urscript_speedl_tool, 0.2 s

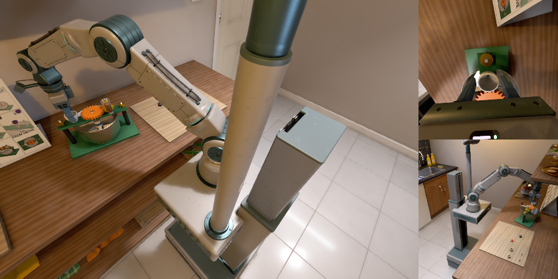R -529 518 583, -1 100 0, -56 -1 83, 55. Base. Camera 678, 4 74 68, 100 -6 0

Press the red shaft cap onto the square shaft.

speedl(in_tool([0.001, 0.000, -0.029, 0.00, 0.00, 0.00]), a=5)
rq_move(127)
set_base([0.000, 0.000, 0.00])
